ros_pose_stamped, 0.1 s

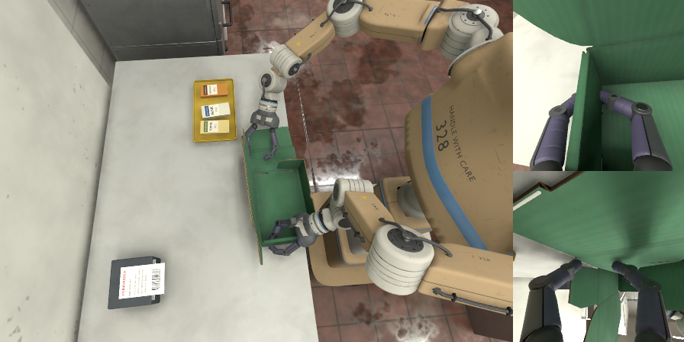R 511 -186 16, 25 73 -64, -93 37 6, 46, tips 0 -34 146, 0 28 145. L 494 105 23, 76 18 -63, 10 -98 -15, 2, tips 0 8 142, 0 -11 145. Base. Camera 554 218 867, -4 -38 -93, -100 8 1
right_pose: {position: {x: 0.5114, y: -0.1859, z: 0.0161}, orientation: {x: -0.497, y: 0.757, z: 0.262, w: 0.334}}
right_gripper: {position: 0.0459}
right_thumb: {thumb_x: 0.0000, thumb_y: -0.0341, thumb_z: 0.1462}
right_index: {index_x: 0.0000, index_y: 0.0285, index_z: 0.1454}
left_pose: {position: {x: 0.4940, y: 0.1049, z: 0.0226}, orientation: {x: -0.901, y: -0.014, z: -0.423, w: 0.091}}
left_gripper: {position: 0.0023}
left_thumb: {thumb_x: 0.0000, thumb_y: 0.0079, thumb_z: 0.1420}
left_index: {index_x: 0.0000, index_y: -0.0110, index_z: 0.1452}
base: {forward: 0.0000, left: 0.0000, turn_left: 0.000}

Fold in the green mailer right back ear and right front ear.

right_pose: {position: {x: 0.4926, y: -0.1866, z: 0.0135}, orientation: {x: -0.498, y: 0.757, z: 0.265, w: 0.330}}
right_gripper: {position: 0.0450}
right_thumb: {thumb_x: 0.0000, thumb_y: -0.0298, thumb_z: 0.1460}
right_index: {index_x: 0.0000, index_y: 0.0320, index_z: 0.1468}
left_pose: {position: {x: 0.4919, y: 0.1033, z: 0.0145}, orientation: {x: -0.902, y: -0.013, z: -0.424, w: 0.084}}
left_gripper: {position: 0.0000}
left_thumb: {thumb_x: 0.0000, thumb_y: -0.0117, thumb_z: 0.1304}
left_index: {index_x: 0.0000, index_y: 0.0292, index_z: 0.1181}
